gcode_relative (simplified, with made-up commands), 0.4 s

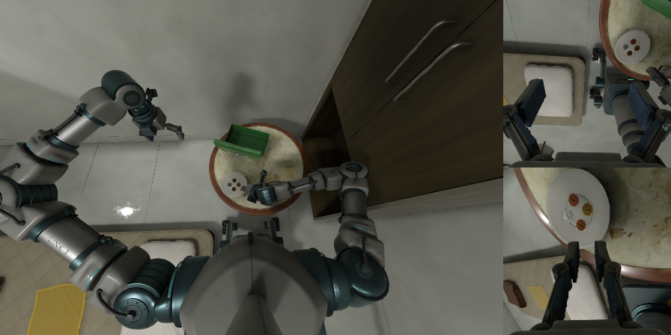R 377 16 633, 32 40 -86, -29 -82 -49, 19. L 508 280 936, 0 0 -100, 0 -100 0, 96. Camera 179 -1 1460, 36 -2 -93, -6 -100 0

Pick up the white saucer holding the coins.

T1 G91 G1 X-22.7 Y18.3 Z-30.4 A12.2 B-5.0 C-9.6 S19.0
